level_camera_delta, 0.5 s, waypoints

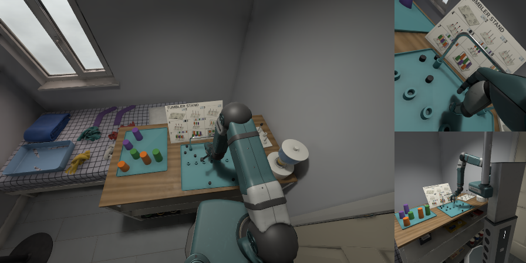R 70 897 496, -1 100 4, -21 -4 98, 15, tips 15 25 125, 15 68 126, 7 43 74. Base. Camera 959, 0 79 61, 100 0 0

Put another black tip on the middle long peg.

R418511501495483499500t500500500i500501500m500500500 B500500500
